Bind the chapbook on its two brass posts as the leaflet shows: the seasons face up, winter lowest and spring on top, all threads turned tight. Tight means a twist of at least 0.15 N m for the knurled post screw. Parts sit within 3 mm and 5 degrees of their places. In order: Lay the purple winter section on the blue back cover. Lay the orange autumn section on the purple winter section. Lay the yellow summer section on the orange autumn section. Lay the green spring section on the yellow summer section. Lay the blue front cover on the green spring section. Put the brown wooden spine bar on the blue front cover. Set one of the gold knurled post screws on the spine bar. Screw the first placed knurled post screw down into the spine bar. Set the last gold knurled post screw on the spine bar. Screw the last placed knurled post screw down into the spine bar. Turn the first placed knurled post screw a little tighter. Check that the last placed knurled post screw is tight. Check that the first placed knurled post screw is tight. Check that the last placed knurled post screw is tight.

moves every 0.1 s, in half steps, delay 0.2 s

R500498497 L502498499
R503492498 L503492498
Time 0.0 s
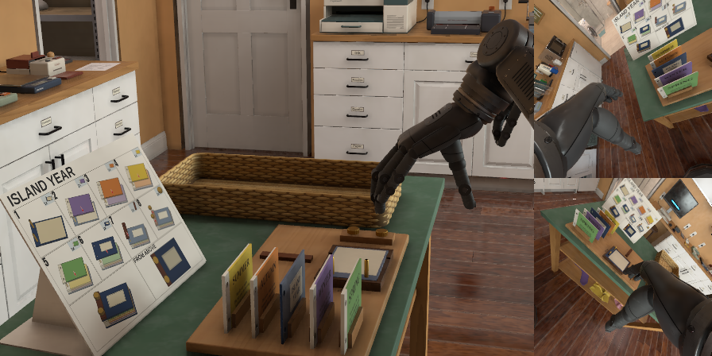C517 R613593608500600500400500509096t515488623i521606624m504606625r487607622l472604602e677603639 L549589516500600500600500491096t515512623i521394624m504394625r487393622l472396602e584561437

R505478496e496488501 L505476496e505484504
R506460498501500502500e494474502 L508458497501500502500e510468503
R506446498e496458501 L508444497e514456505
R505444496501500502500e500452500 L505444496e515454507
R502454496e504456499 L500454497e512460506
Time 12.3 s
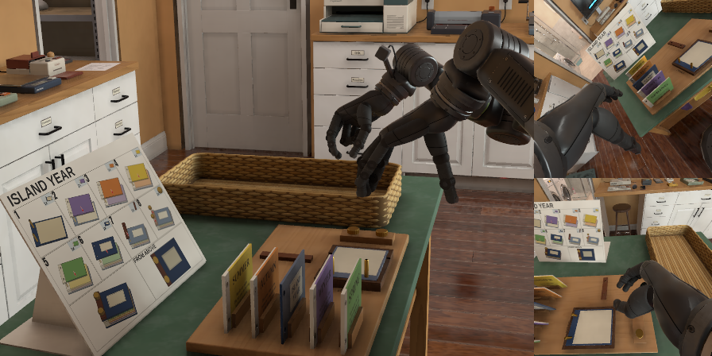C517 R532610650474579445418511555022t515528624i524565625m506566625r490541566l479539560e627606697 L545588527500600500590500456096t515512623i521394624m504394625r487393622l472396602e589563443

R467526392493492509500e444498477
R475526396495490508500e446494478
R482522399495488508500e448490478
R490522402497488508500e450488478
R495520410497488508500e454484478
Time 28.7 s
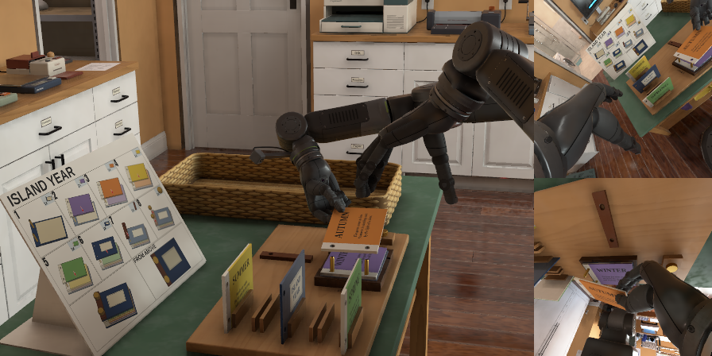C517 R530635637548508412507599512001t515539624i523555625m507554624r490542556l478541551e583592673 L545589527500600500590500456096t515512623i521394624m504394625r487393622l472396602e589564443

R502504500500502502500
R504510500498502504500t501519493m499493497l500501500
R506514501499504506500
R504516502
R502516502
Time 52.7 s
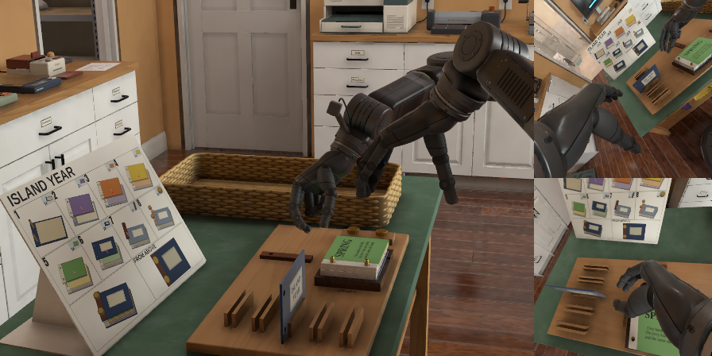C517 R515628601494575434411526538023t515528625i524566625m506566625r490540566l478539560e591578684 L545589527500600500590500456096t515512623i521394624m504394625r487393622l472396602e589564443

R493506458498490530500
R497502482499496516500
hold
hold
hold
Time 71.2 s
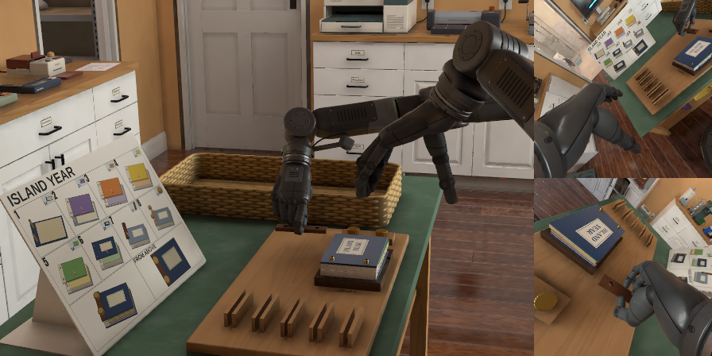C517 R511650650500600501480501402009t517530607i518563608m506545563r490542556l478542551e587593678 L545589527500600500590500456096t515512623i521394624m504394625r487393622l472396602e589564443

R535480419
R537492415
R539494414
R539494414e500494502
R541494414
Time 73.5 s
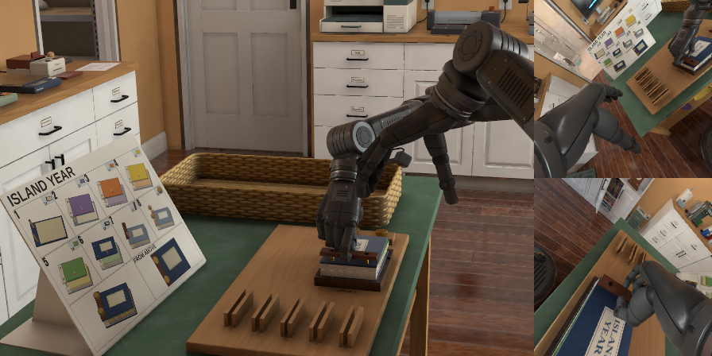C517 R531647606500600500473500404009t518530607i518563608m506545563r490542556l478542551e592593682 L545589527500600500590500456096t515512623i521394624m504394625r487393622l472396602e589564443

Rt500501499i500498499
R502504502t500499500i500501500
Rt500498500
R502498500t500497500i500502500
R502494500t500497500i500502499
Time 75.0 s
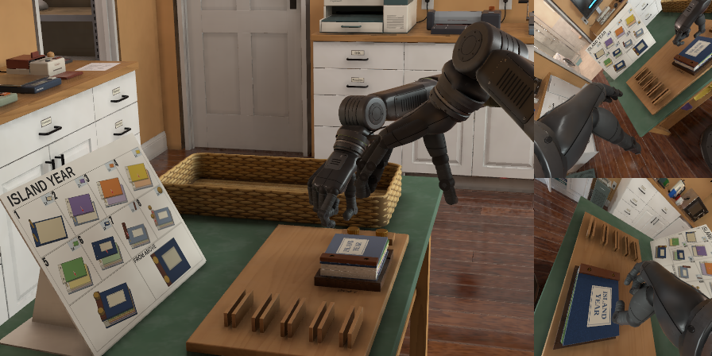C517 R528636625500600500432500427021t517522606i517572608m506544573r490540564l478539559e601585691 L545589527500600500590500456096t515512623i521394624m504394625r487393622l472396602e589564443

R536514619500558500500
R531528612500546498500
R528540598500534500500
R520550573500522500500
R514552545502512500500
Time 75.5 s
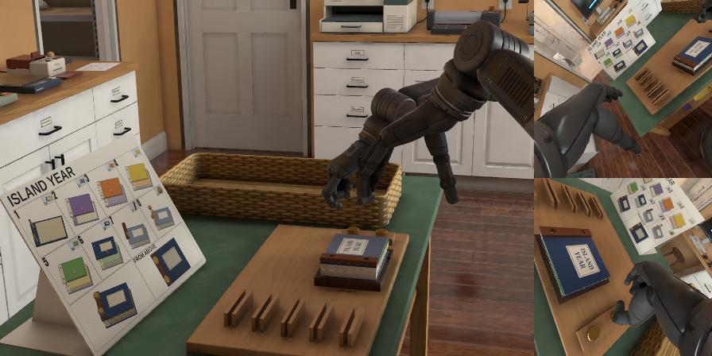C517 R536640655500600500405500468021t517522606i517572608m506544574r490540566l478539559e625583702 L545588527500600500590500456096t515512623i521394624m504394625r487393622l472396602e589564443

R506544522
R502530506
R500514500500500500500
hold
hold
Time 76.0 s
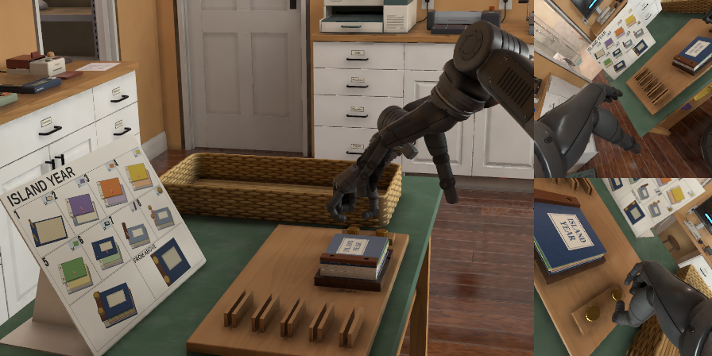C517 R539651663500600500403500476021t517522606i517572608m506544574r490540566l478539560e631584703 L545589527500600500590500456096t515512623i521394624m504394625r487393622l472396602e589564443

R502498498
hold
Lt505497501i500497499m500499500
Lt534476501i501487494m500492499r500497499
Lt557446489i503478488m500478495r499488496l498496497
Lt553420469i505468477m500465486r497476488l494493495
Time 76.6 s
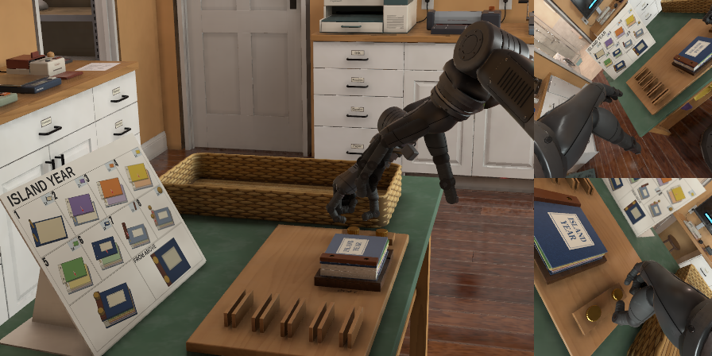C517 R539651663500600500403500476021t517522606i517572608m506544574r490540566l478539560e631585703 L545589527500600500590500456096t518510624i521393624m504393625r487393622l472396602e589564443

Lt515412454i504475479m500468484r496473484l491487489
Lt485434462i503485486m500480487r497481487l490484486
Lm501490491r498488490l494489489
Lt485487494i501497496m501493493r499491491l497494493
Lt493496498i500497496l499497496
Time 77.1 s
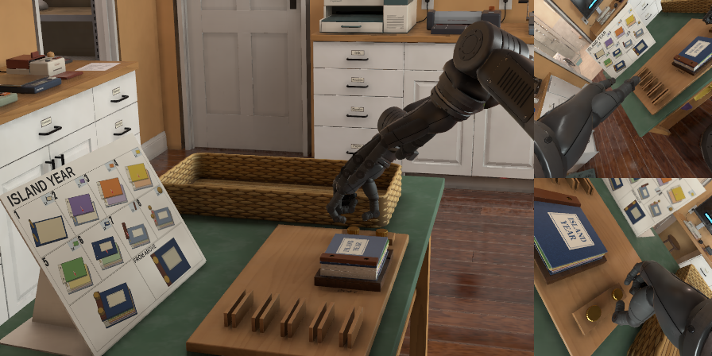C517 R539651663500600500403500476021t517522606i517572608m506544574r490540566l478539560e631585703 L545589527500600500590500456033t567404578i526360601m504352608r484363605l463383592e589564443

R500500500 L498506506t496498499m500498497l498496495
R500502500 L495518518m500499499
R500506500 L488538543500502498500m500500499l499496495
R498510500 L480562568498504496500
R498514500e494498498 L475578586
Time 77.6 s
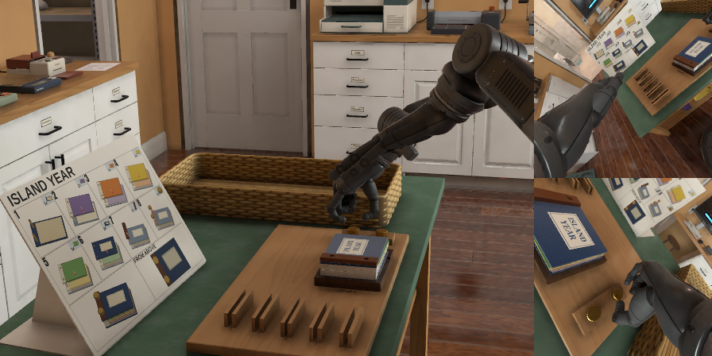C517 R539651663500600500403500476021t517522606i517572608m506544574r490540566l478539560e631585703 L545590528500600500590500456028t556396575i526359600m505347602r483355597l461380589e587564444

R498518500 L474586594498504498500
R500518500 L480584598
R502518500 L492578601502504502500
R502512498t501505500i501495500 L513568605505502508500e431522586
L533560610507502511500e436526596
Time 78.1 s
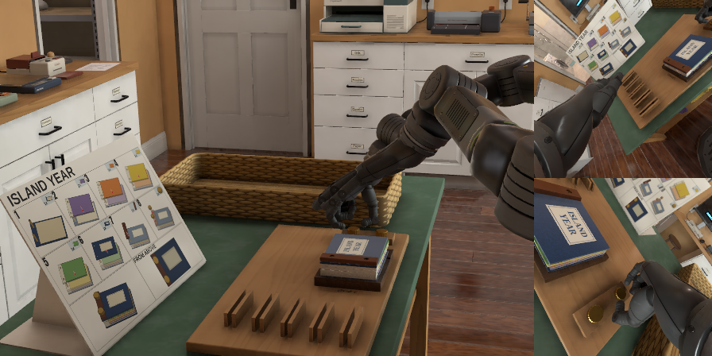C517 R538655664500600500403500476021t517522606i517572608m506544574r490540566l478539560e630585703 L540609549502600498588497453028t555396575i526359600m505347602r483355597l461379588e569567459

R502500498i501495500 L545552611509502515500
Rt500502500i500495500 L551550612509502515500
Ri500495500 L551548610509502515500
Rt500502500i500498500 L549548610507502515500
R502494498t500500499i500498499 L549550612509502515500
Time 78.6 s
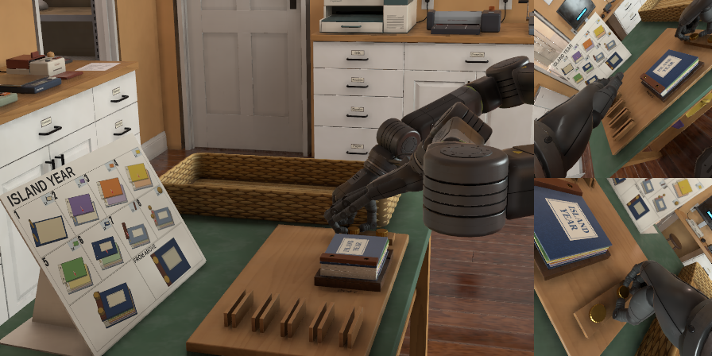C517 R539657664500600500403500476013t517527607i518566608m506544574r490540566l478539560e629586703 L547624577494600503587507452028t555396575i526359600m505347602r483355597l461379588e553575485

R502492498t500505497i501494497m500500497r500501498l501501498 L547548608509502515500
R502486498t501510495i502489494r500500497 L543550603507502513500
R502480496t501511496m500500497l501501497 L532552596507500511500
R500470494500498500500t501512496i502487495m500500497r500500497 L517554585505498510500
R499460492500494500500i502487494m500500497r500500497l500500498 L504556574505496508500e526562570
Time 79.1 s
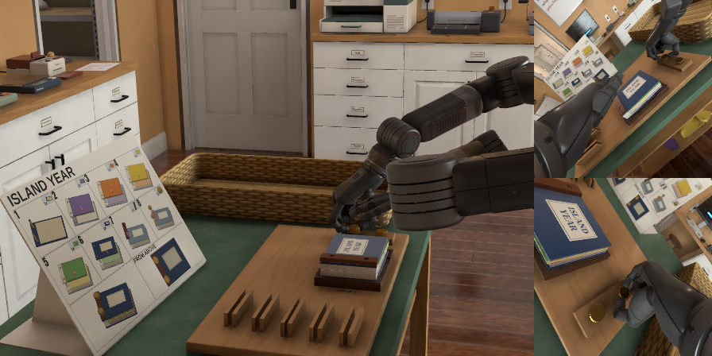C517 R539656664500600500403500476011t518528606i518563607m506544572r490540564l479540558e630585703 L559638608481598511585522451028t555396575i526359600m505347602r483355597l461379588e550589524

R499450488500490500500t501512495m500500497r500500497l500500498 L497554558e530576548
R499444486500488500500m500500497r500500497l500500498 L493548541502498502500e525562530
R496442480500482500500 L492536523502498502500e514524521
R494446476500476500500m500500497r500501497l500501498 L493530509e505502514
R489454461500462500500 L496526502e501494510
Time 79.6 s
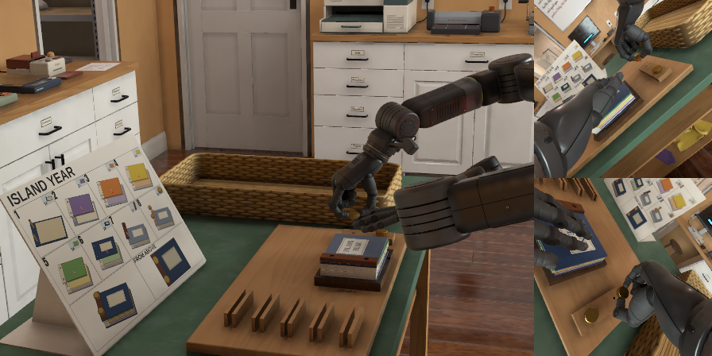C517 R538647662500600500405500470010t518529607i518563608m506544568r490540560l479540555e630583703 L560651623476596512585527454028t555396575i526359600m505347602r483355597l461379588e556601535

R485470437500440500500m500500497l500501498 L496526498e501496508
R479482413500418500500 L496522498e500496506
R474488402500406500500m500501498r500501499l500501498 L496514498e500498504
R471490396500400500500 L498508498i501498498e500498504
R471490394500396500500 Li501498498m500501502
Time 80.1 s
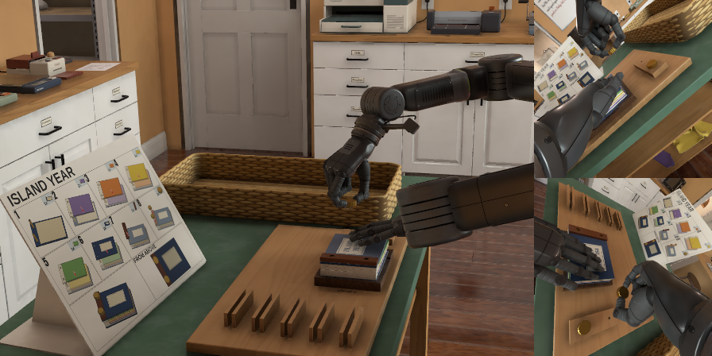C517 R535637650500600500425500434010t518529607i518563608m506544564r490541557l478541552e620583701 L558658625476596513585528455029t555396575i526358600m505347602r483355597l461379588e556601538

R473494396500400500500r499501499 Li501499498
R475500396500406502500 Li501499498
R478508401500418502500e402508402 Li501499498
R480516409500430500500e416504401 Lm499501501
R486522427500446500500 Li500499497m499501501
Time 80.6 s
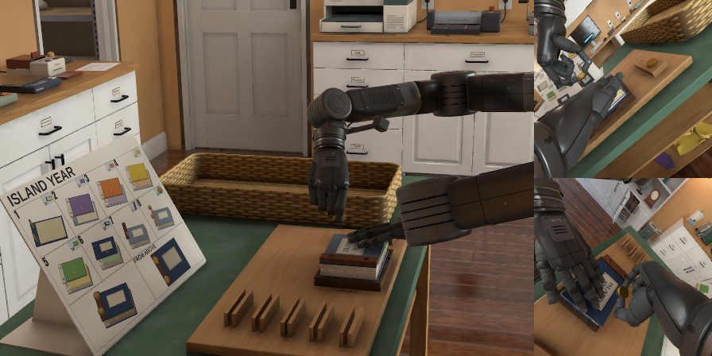C517 R527636624500600500501500400011t518529607i518563608m506545562r490542556l478542551e591588683 L558659625475596514584529455030t555396575i527357598m505346601r483355597l461379588e556600538

R492526449500464500500 Li500499497
R496526472500480502500 Li500499497m499502503
R499520488 Li500498496
R500512498 Li501497495m499502502
Li501497494m499502502
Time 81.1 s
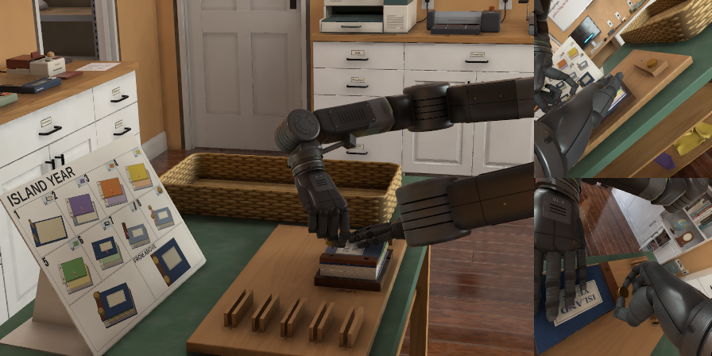C517 R523642608500600499543499410011t518529607i518563608m506545562r490542556l478542550e577590664 L558659625475596514584529455030t555396575i527357598m504345601r483355597l461379588e556600538

Li501496493m500502502
Li500497496
Li500498498m500503502
Lm500501500
R502498498 Lm500502501
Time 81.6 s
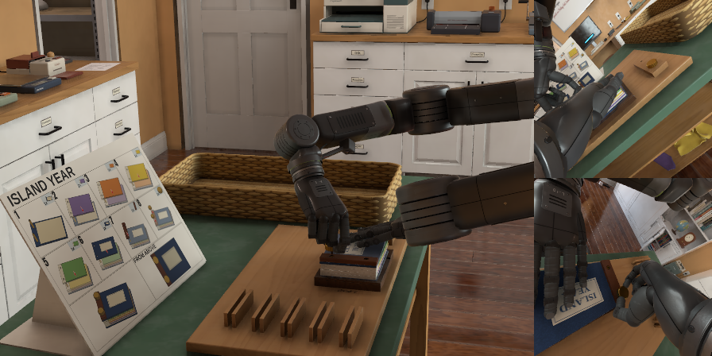C517 R523644608500600499543500410011t518529607i518563608m506545562r490542556l478542550e577591664 L558659625474596514584529455030t555396575i527355595m504347602r483355597l461379588e556600538

Li500501501m500501500
Li500502502m500501499
Li500502502m500500498
R502498496 Li500501502m500499497
Lm500499496
hold
Li500500499m500498495
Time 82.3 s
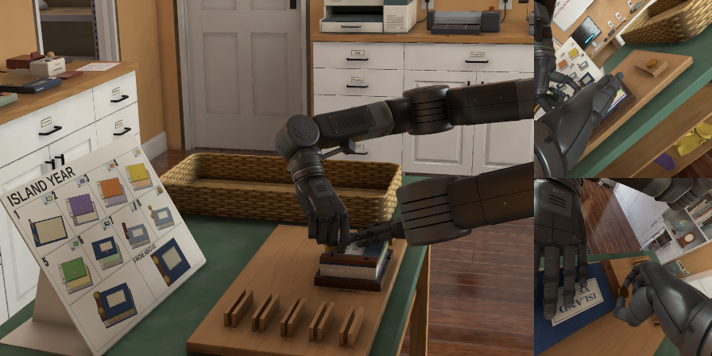C517 R523644608500600499543500410011t518529607i518563608m506545562r490542556l478542550e577591664 L558659625474596514584529455030t555396575i527356596m504346602r483355597l461379588e556600538

Li500502502m500499497
Li500501501m500499500
Lr499501501
Lm500500502
R502500498 Lm500503505r499502502l500501500
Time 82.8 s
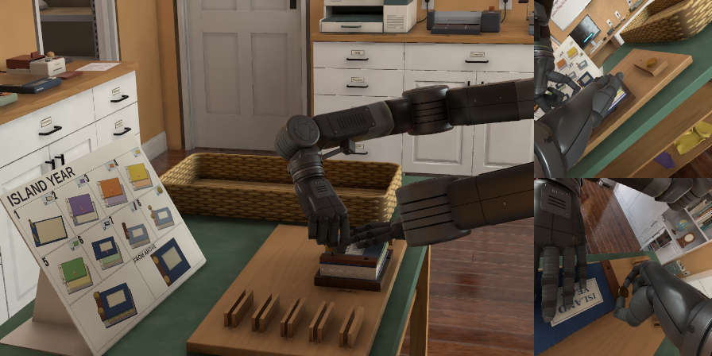C517 R523644608500600499543500410011t518529607i518563608m506545562r490542556l478542550e577591664 L558659625475596513585528455031t555396575i527356596m504344597r483354596l461379588e556600538

R502502496
R502506496 Li499502501
R500508498 Ll499496495
R500508498 Li499502501
R502506498 Li500501501l499496494
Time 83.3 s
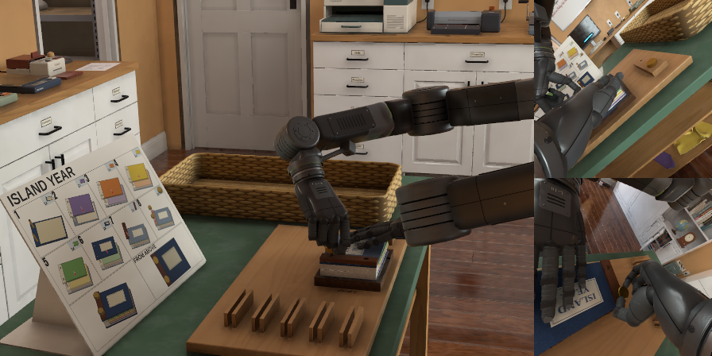C517 R523645607500600499543500410011t518529607i518563608m506545562r490542556l478542550e577591664 L558659625475596513585528455031t555396575i527356596m504345600r482355597l461381590e556600538

Li500499500l499498496
Lm500502503r500501502l500501500
Li500501501m500503503
Lm500502502l500498497
Li500501501r499500500l499496495
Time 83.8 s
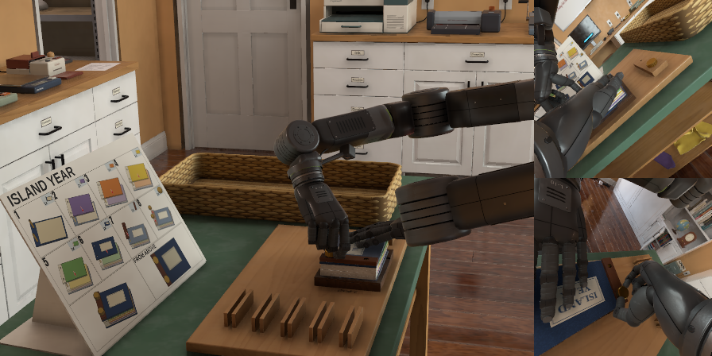C517 R523646607500600499543500410011t518529607i518563608m506545562r490542556l478542550e577592663 L558659625475596513585528455031t555396575i527356596m504345600r482355597l460380588e556600538

Lm500504504r499500500l499496494
R502498498502502500500 Li500500501l499497496
R502498498502512500500 Li500501502
R502498500500528500500 Li500501501m500504505
R500498500500554500500e532500548 Lr500501501
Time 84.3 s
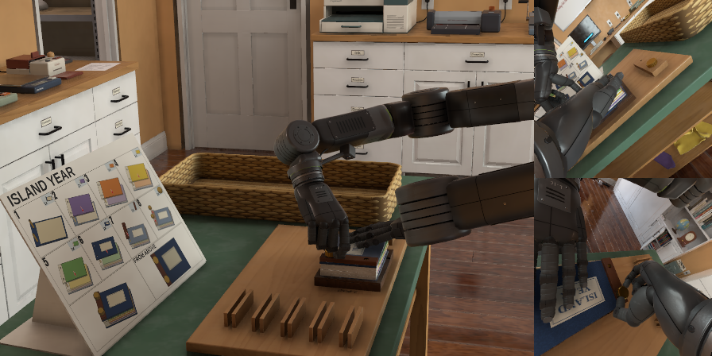C517 R523646607500600500542500409011t518529607i518563608m506545562r490542556l478542550e577592663 L558659625475596513585528455030t555396575i527356596m504346600r482354597l460379588e556600538

R500498502500584500500 Lm500505505
R500498502500600500500 Lm500505505l500498497
R500498502500600502500e547482564 Lr500501500
R500498502500592502500 Lm500505506
R502498500500586502500 Lr500501501
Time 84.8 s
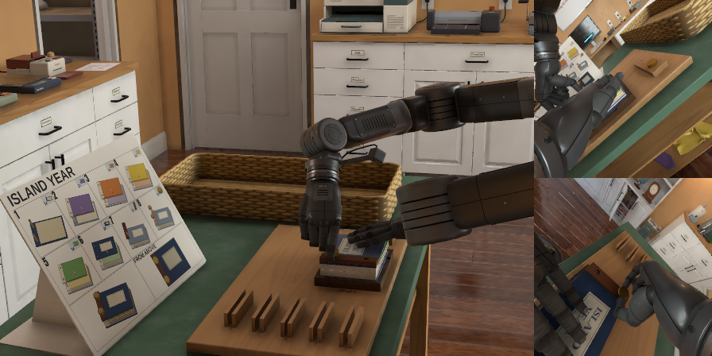C517 R523646608500600500482500402011t517529607i518563608m506545562r490542556l478542550e585592675 L558659625475596513584529455030t555396575i527357597m504346601r482355598l461379588e556600538

R502498500500580500500 Lr500502502
R502498500500578500500e513496513 Lr500501501
R504498500500582500500
R504498500500586500500
R502498500500590500500t500511495i503486493r500501500
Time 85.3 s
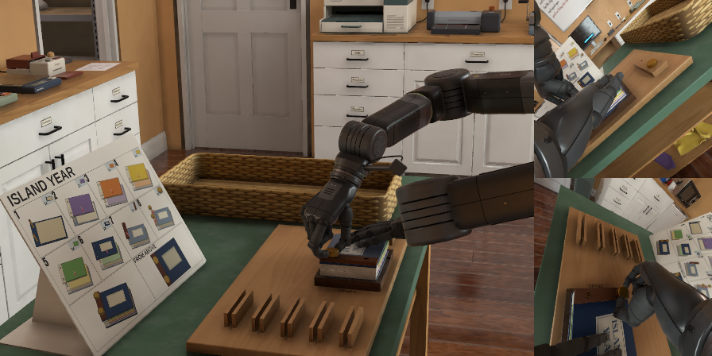C517 R523646609500600500422500438011t517529607i518563608m506545562r490542556l478542550e591587683 L558659625475596513584529455029t555396575i527357597m505346602r482356598l461379588e556600538

R504498500500600500500
R504498500502610500500 Lm499505506r500500501
R504498500502614500500e448524428
R504498500502616500500
R504498498502616500500 Lm499504505
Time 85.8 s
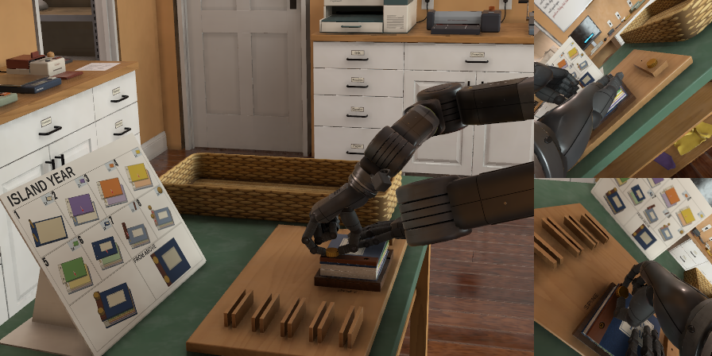C517 R524646609500600499402500518011t517529607i519563608m506545562r490543556l478542550e587593677 L558659625475596513584529455030t555396575i527357597m504346602r482355598l461379588e556600538

R506498498502616498500e448506406 Lm499504504r500499499
R506498498502616496500e446468410
R504498498502604498500e453452422 Lm499506506r501500500
R504498498502578500500e469460442 Lm499504504r500500499
R504498498502546500500t501507497i501492496e481468465 Lm499504503
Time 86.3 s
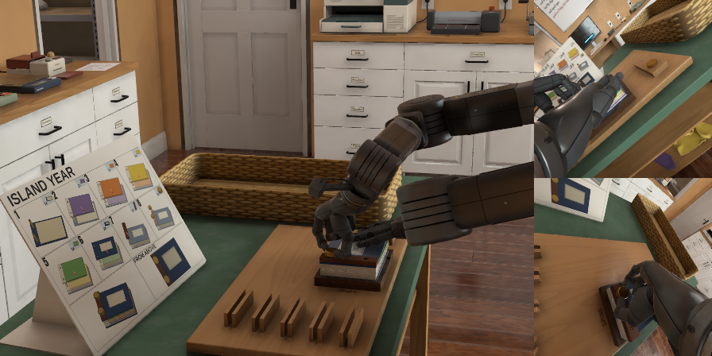C517 R524646609500600499461501592011t517529607i519563608m506545562r490543556l478542550e574595656 L558658625474596514584529455029t555396575i527357597m504347603r482354597l461379588e556600538

R502498498500512498500t500501499i500498499e491474489 Lm499504503r499500500
R502498500500476498500t500499500i500501500 Lm499504502r500500501
R500498502500432500500t500498500i500501500e512470545 Lm499503502
R498498502500400500500t499497500i500502500 Lm499503501
R500498502500384500500t499497500i500502500 Lm499504502r500499498
